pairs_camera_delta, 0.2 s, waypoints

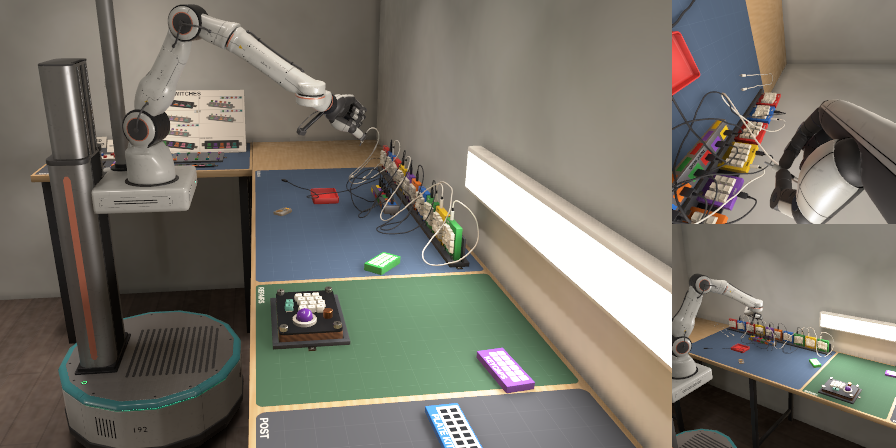R 97 -284 1984, 77 55 32, -9 -40 91, 0, tips 24 53 155, 26 76 157, 9 63 94, -14 60 83, -31 58 76. Base. Camera 659, 1 -94 -35

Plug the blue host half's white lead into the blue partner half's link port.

position x=+73 y=+33 z=-59 rotation rx=+0.7 ry=+4.4 rz=-12.6 grip=+1 thumb thumb_x=+5 thumb_y=+23 thumb_z=-14 index index_x=+4 index_y=-20 index_z=-13 middle middle_x=+0 middle_y=+1 middle_z=-1 ring ring_x=+0 ring_y=+0 ring_z=+0 little little_x=+0 little_y=+0 little_z=+0 | base forward=+0 left=+0 turn_left=+0.0
